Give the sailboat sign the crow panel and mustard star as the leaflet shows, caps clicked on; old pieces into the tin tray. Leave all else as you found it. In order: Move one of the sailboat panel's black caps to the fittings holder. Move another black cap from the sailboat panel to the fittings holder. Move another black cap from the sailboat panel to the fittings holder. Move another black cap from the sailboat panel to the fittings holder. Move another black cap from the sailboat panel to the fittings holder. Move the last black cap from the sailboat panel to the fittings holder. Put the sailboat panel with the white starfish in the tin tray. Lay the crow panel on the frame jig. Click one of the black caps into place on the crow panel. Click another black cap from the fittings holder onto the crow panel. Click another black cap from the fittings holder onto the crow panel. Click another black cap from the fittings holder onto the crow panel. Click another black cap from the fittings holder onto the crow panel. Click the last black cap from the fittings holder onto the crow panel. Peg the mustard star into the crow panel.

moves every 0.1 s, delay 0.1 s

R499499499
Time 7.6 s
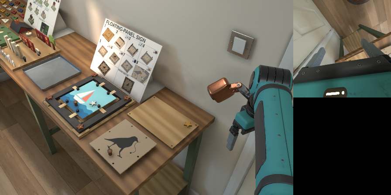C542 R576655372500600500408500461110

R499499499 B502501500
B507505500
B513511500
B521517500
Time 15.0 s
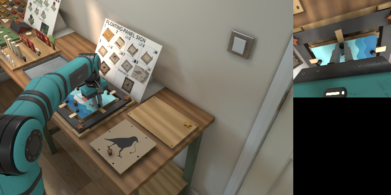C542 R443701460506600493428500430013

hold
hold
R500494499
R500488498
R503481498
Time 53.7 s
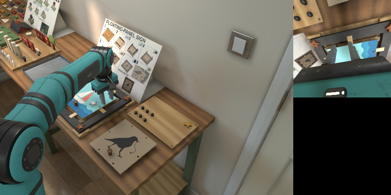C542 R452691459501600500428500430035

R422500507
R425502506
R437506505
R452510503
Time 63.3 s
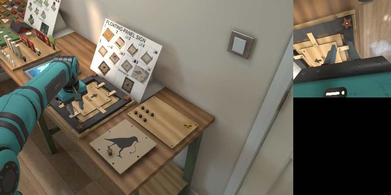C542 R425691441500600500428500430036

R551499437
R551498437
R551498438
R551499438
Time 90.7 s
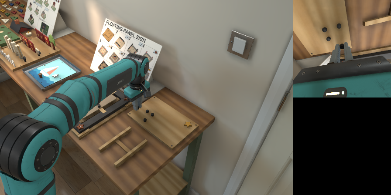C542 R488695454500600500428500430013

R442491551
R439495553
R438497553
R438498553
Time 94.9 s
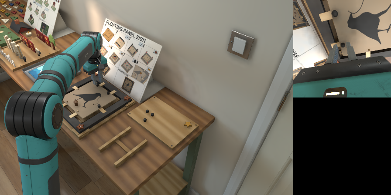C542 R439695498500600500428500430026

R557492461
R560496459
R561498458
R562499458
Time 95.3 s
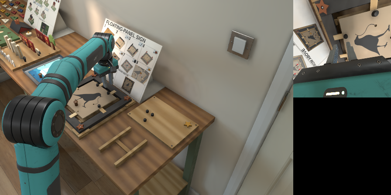C542 R455692487499600500428500430026

R561498457
R562498458
R561498458
R562500458
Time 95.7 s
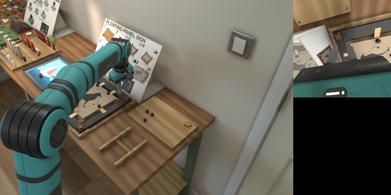C542 R473692475499600500428500430026

R560503458
R555511461
R548520467
R534526477
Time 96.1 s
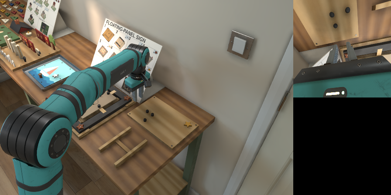C542 R491693463499600500428500430026

R520525486
R509518492
hold
hold
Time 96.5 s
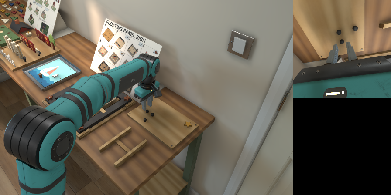C542 R500700457500600500428500430026

hold
hold
hold
R499503499
R499508499
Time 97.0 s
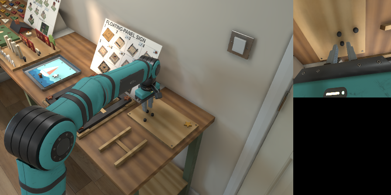C542 R500701457500600500428500430026

R500512499
R500513499
R500509499
hold
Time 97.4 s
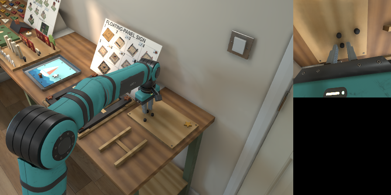C542 R500705457500600500428500430026

hold
hold
R499499499500500500474
hold
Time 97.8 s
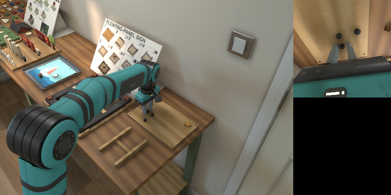C542 R500706457500600500428500430026

hold
R500498499
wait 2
R500492499
R499485499
R498477499
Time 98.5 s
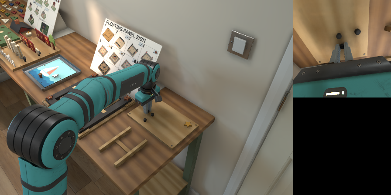C542 R500706457500600500428500430013

R494472501
R482467506
R468465512
R451471518
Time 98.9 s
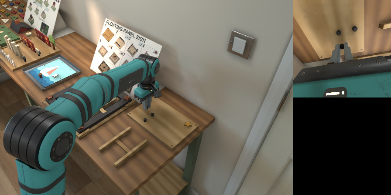C542 R499699458500600500428500430013

R439480523
R431490526
R428495528
R427497528
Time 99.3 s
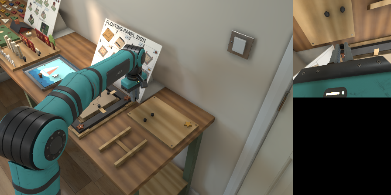C542 R480692465500600499428500430013

R427498528
R427498528
R426499528
R426499528
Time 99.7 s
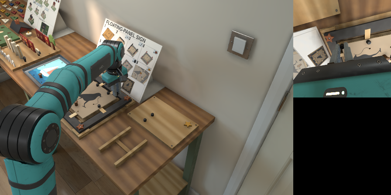C542 R462692473500600500428500430013

R426499528
R426499528
R427499528
R428500527
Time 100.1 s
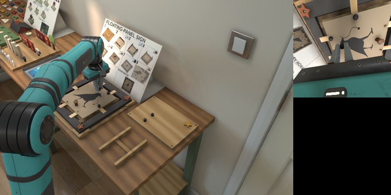C542 R440692482500600500428500430013

R431502526
R444504521
R459507515
R476505508
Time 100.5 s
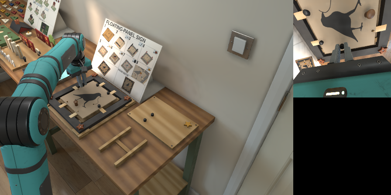C542 R419692490500600499428500430013

hold
hold
hold
R499499499
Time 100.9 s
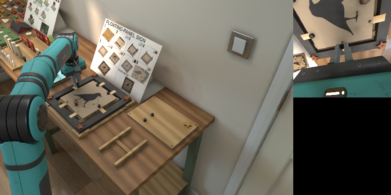C542 R413694492500600500428500430013

hold
R499500499
R500505499
R501511498
R501516498
R501517498
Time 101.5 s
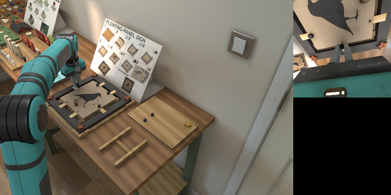C542 R413696492500600500428500430013

R500516499
R499514499
R499510499
hold
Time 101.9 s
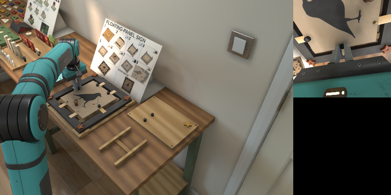C542 R413700492500600500428500430013

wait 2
R500503499
R500499499
hold
R499498499500500500513
hold
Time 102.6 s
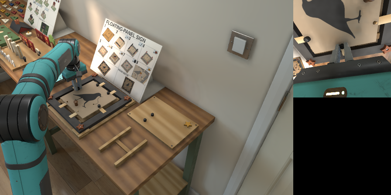C542 R413700492500600500428500430013

hold
R500497498
hold
hold
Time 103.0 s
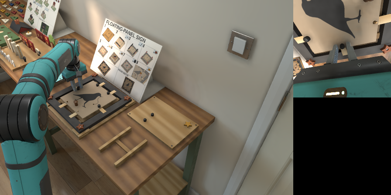C542 R413701492500600500428500430026

hold
R499492499
R500485499
R504478496
R512476491
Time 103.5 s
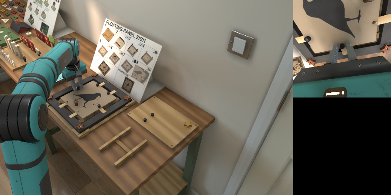C542 R413699492500600500428500430026

R529478482
R545483473
R558489465
R565493461
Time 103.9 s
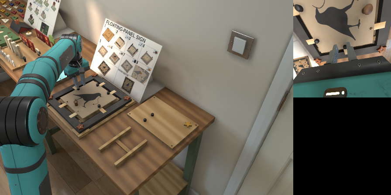C542 R420693488500600500428500430026

R568496459
R569498459
R570499458500500499500
R570499458
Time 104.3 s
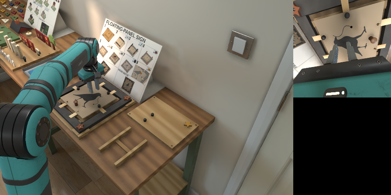C542 R439692477499600500428499430026

R569498458
R569498458
R569498458
R570499458
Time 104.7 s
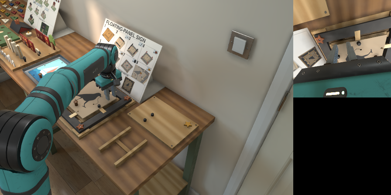C542 R460692465499600500428500430026

R570499458
R569502459
R565510461
R558519466
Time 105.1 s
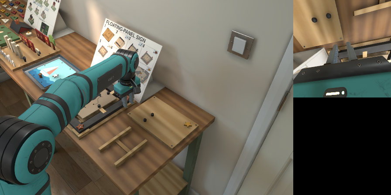C542 R484692451499600500428500430026

R542526475
R526527484
R512520492
hold
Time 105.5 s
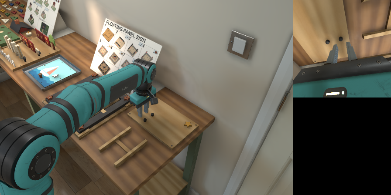C542 R497699444500600500428500430026

hold
hold
hold
R500503499
R501507498
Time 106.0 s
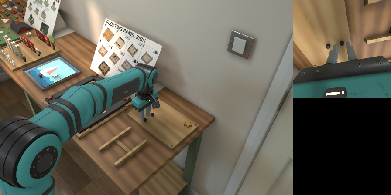C542 R497702443500600500428500430026

R501512498
R500513498
hold
R499505499
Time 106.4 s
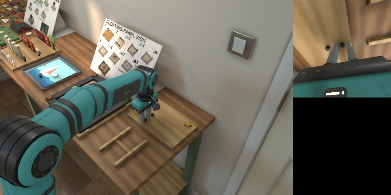C542 R498705443500600500428500430026

hold
hold
R500498499500500500474
R500498499
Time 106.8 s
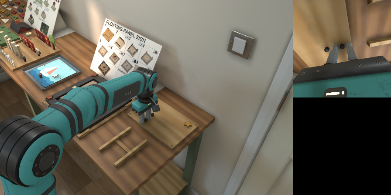C542 R498706443500600500428500430026

hold
hold
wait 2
R499492499
R499485499
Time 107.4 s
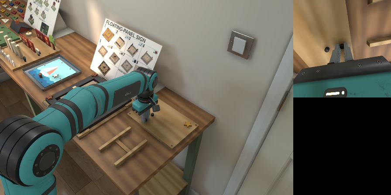C542 R498706443500600500428500430013

R498477499
R494472500
R481467504
R465465509
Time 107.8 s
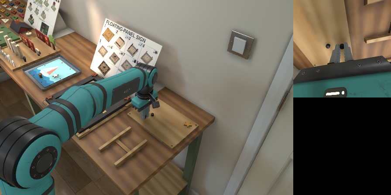C542 R497700443500600500428500430013

R448471513
R435481516
R427490518
R424495520
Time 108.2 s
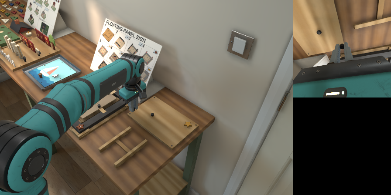C542 R482692447501600499428500430013

R422498520
R422499520
R422499520
R422499520
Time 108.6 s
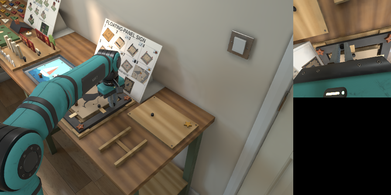C542 R459692454501600499428500430013

R422499520
R421500520
R421499520
R422499520
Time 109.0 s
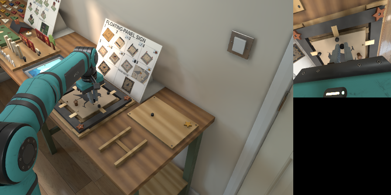C542 R436692460501600499428500430013

R423500520
R427502519
R439505516
R455507511
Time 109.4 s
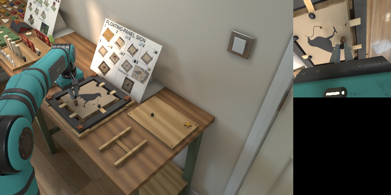C542 R411692467501600499428500430013

R473506506
hold
hold
hold
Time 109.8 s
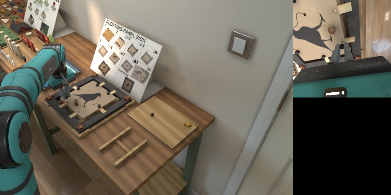C542 R405694469500600500428500430013

hold
R499505499
R499511498
R499517498
R499518498
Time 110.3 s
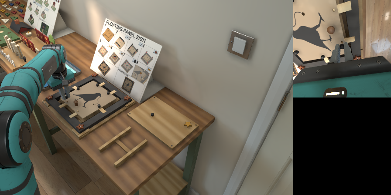C542 R405695469500600500428500430013

R499517499
R500515499
R500510499501500500500
hold
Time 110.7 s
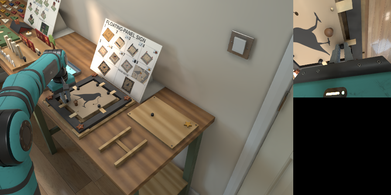C542 R404700469500600500428500430013

hold
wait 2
R499502499
R499499499
hold
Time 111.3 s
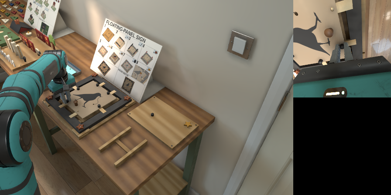C542 R404701469500600500428500430013

R500498499500500500513
hold
hold
hold
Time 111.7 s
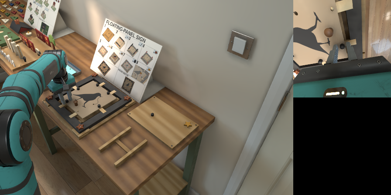C542 R404701469500600500428500430026

hold
hold
R499492499
R500485499
R504479498
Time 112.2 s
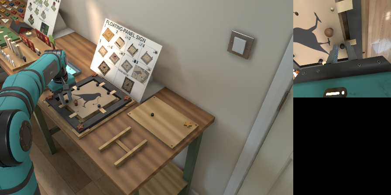C542 R404700469500600500428500430026

R512477497
R530479494
R547483491
R563488489
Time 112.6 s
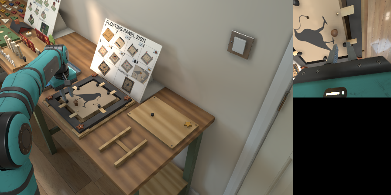C542 R409694468500600500428500430026

R571493487
R574496487
R575498486
R576498486
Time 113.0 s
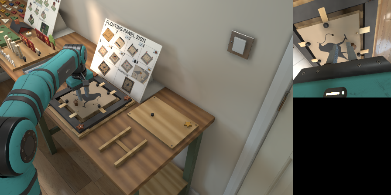C542 R430692465500600500428500430026

R576499486
R576499486
R576499486
R576499486
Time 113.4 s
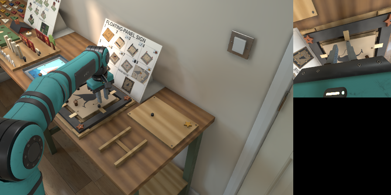C542 R452692461499600500428500430026

R576499486
R576499486
R576499486
R576500486
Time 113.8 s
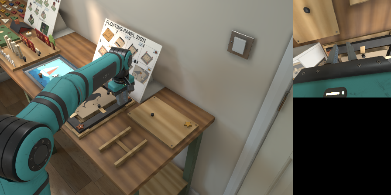C542 R475692457499600500428500430026

R575502486
R570511488
R561520489
R544526492
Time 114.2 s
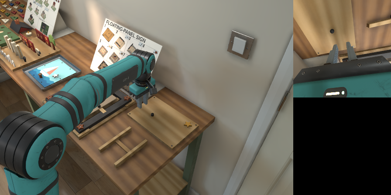C542 R497693453499600500428500430026

R527526494
R512518497
R504510498
hold
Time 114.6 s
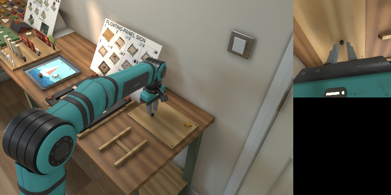C542 R506701452500600500428500430026

hold
hold
hold
R500503499
R500507499
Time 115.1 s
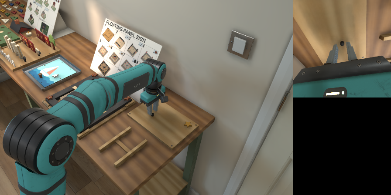C542 R506702452500600500428500430026

R500511499
R500513499
hold
hold
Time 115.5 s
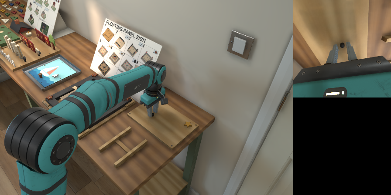C542 R506705452500600500428500430026

hold
hold
R499499499500500500474
hold
hold
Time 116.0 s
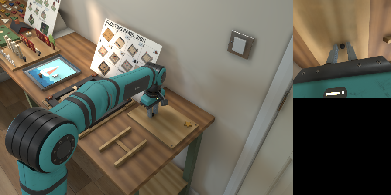C542 R506706452500600500428500430025

hold
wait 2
R500492499
R500485499
R498476499
